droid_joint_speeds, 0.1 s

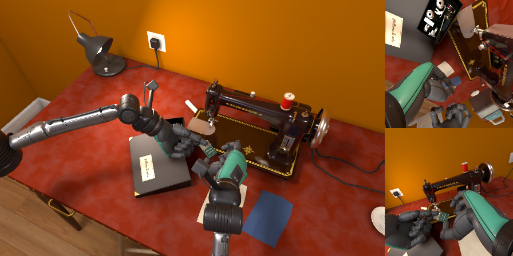R joints 37 62 7 111 68 -54 62, 636 -334 197, 47 66 -59, 87 -48 15, 25, tips 17 19 106, 17 74 107, 6 44 74, -10 40 66, -21 39 60. L joints 115 -14 -83 39 105 -55 148, 663 -290 178, 21 -97 -15, -7 -17 98, 0, tips 15 -39 124, 17 -51 125, 6 -44 67, -10 -41 60, -21 -41 54. Torso joints 95. Camera 266 -450 779, 57 27 -78, 42 -91 -1

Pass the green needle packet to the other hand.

[-0.01, -0.01, 0.00, -0.01, 0.00, 0.01, -0.01, 0.74, 0.000, 0.000, 0.000, 0.000, 0.000, 0.000, 0.000, 0.000, 0.000, 0.000, 0.000, 0.000, 0.000, 0.000, 0.000, 0.00, -0.03, 0.01, -0.03, 0.00, -0.01, 0.00, 1.00, 0.000, 0.000, 0.000, 0.000, 0.000, 0.000, 0.000, 0.000, 0.000, 0.000, 0.000, 0.000, 0.000, 0.000, 0.000, 0.000]
